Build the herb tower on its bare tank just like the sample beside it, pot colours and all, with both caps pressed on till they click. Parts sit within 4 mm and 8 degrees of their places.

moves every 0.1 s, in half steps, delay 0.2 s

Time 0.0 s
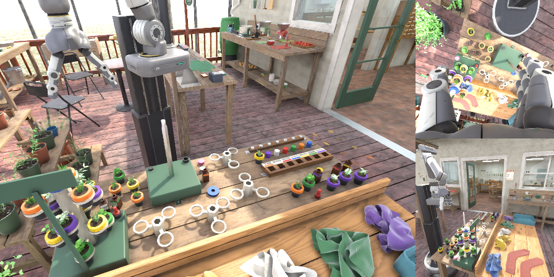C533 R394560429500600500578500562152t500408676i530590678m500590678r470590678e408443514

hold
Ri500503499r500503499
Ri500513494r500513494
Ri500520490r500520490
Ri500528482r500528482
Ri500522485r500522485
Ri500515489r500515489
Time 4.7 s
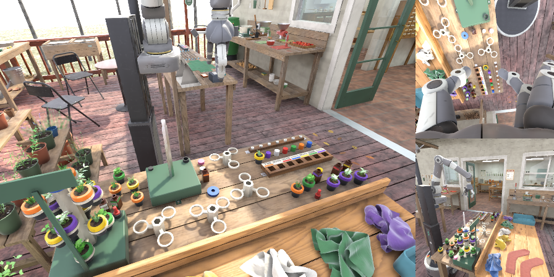C533 R509561465500600500492500600060t500457676i530620661m500540678r470620661e446443523

B538500499
B547500500
R502500499 B553500500
B558500499
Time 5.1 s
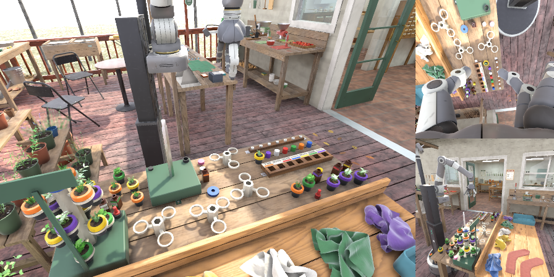C533 R522561466500600500492500600060t500457676i530624658m500540678r470624658e456443524

B562500499
B564500499
B563500499
B560500499
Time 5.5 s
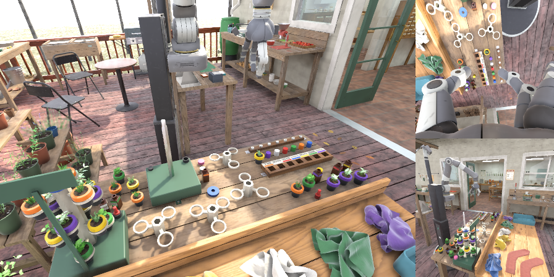C533 R549560468500600500492500600060t500457676i530624657m500540678r470624657e482443526

B554500500
B547500500
B538500500
B528500500
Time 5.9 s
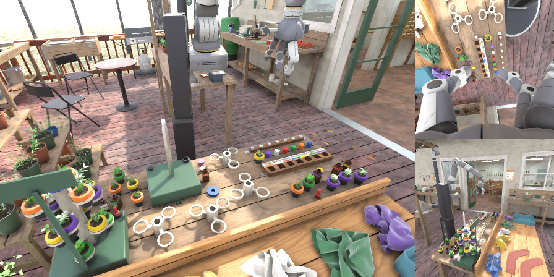C533 R574561470500600500492500600060t500457676i530624657m500540678r470624657e509443529

B517500500
B507500499
B500500494
B499500486
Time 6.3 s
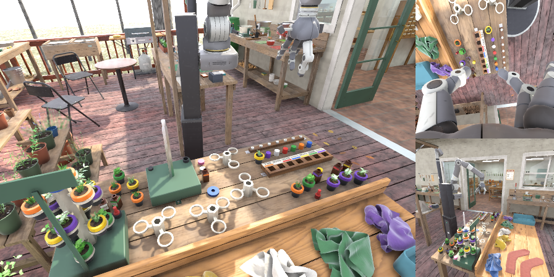C533 R585561470500600500492500600060t500457676i530624657m500540678r470624657e522443530

B500500475
B500500466
B500500457
R497500499 B500500450
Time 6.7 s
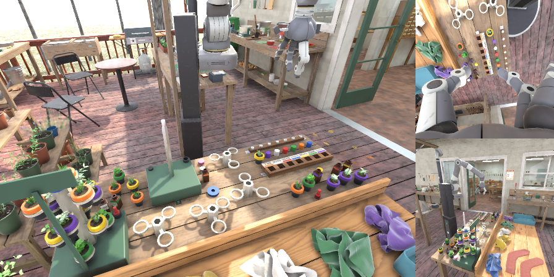C533 R580560465500600500498500600060t500457676i530624657m500540678r470624657e521443528

R496500497 B500500442
B500500436
B500500431
B500500428
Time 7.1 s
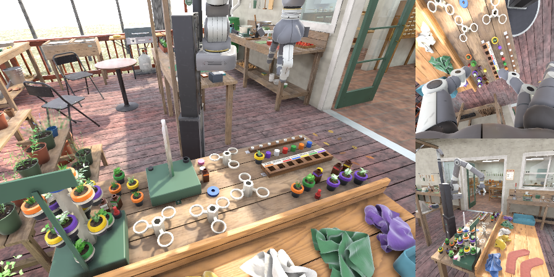C533 R563561452500600500514500599060t500457676i530624657m500540678r470624657e515443525

B500500424
B500500422
B500500422
B500500423
